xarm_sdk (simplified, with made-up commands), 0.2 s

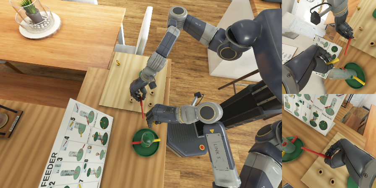R 516 -83 140, -19 31 -93, 98 -4 -21, 8, tips 15 32 124, 22 55 126, 4 57 126, -13 49 121, -27 51 109. L 471 69 240, 32 21 -93, -81 56 -15, 8, tips 15 -35 124, 21 -58 125, 4 -57 126, -13 -52 121, -28 -54 109. Base. Camera 560 207 829, -7 -42 -91, -99 10 3
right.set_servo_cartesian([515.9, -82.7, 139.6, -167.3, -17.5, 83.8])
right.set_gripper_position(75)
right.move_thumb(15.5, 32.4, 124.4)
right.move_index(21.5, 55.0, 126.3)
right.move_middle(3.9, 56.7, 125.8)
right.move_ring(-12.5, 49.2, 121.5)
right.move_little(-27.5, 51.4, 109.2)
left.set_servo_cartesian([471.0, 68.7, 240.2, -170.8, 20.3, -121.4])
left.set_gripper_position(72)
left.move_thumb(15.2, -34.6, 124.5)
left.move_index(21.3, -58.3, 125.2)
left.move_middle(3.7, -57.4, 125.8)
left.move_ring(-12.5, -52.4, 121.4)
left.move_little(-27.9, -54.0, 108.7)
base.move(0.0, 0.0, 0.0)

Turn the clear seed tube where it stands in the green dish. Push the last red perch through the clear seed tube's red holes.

right.set_servo_cartesian([508.3, -42.9, 125.0, -167.3, -17.4, 83.3])
right.set_gripper_position(0)
right.move_thumb(16.9, 40.5, 122.3)
right.move_index(20.7, 47.5, 123.8)
right.move_middle(3.9, 55.1, 125.2)
right.move_ring(-12.5, 49.6, 121.2)
right.move_little(-27.4, 51.4, 109.2)
left.set_servo_cartesian([477.6, 110.0, 239.9, -172.7, 12.8, -117.0])
left.set_gripper_position(0)
left.move_thumb(16.2, -41.6, 122.5)
left.move_index(21.1, -54.7, 124.0)
left.move_middle(4.7, -52.4, 122.8)
left.move_ring(-12.5, -52.5, 121.4)
left.move_little(-27.8, -54.1, 108.7)
base.move(-0.1, 0.1, 0.0)
